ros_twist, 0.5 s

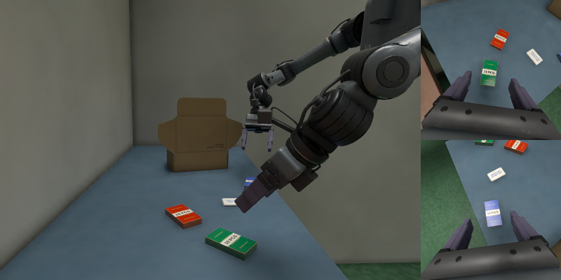R 496 -8 131, 17 57 -80, 96 -29 0, 81. L 601 437 129, 47 -42 -78, -65 -76 1, 81. Base. Camera 723 914 325, -6 -98 -18, -100 6 3

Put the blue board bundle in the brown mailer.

right_twist: {linear: {x: 0.000, y: 0.001, z: -0.083}, angular: {x: 0.00, y: 0.00, z: 0.00}}
right_gripper: {position: 0.081}
left_twist: {linear: {x: -0.001, y: 0.001, z: -0.081}, angular: {x: 0.00, y: 0.00, z: 0.00}}
left_gripper: {position: 0.081}
cmd_vel: {linear: {x: 0.000, y: 0.000}, angular: {z: 0.000}}
